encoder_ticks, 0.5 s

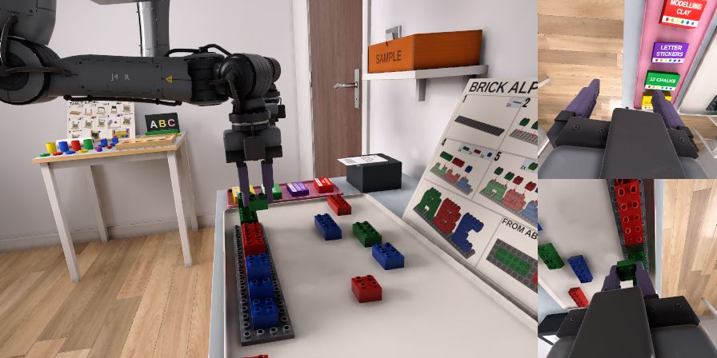R joints -23 3 -9 113 36 -89 56, 289 -248 863, 1 0 -100, -99 -13 -1, 30. L joints -15 6 -21 110 3 -94 19, 319 140 880, 0 0 -100, 0 -100 0, 94. Torso joints 586. Base. Camera 323 -821 1062, -2 96 -28, 100 0 -7
1792,2082,1949,3330,2457,1031,2680,30,1879,2116,1810,3302,2082,976,2261,94,586,0,0,2048

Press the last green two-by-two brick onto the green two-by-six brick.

1759,2067,1970,3336,2456,1053,2661,16,1879,2117,1810,3302,2082,976,2262,94,586,0,0,2048
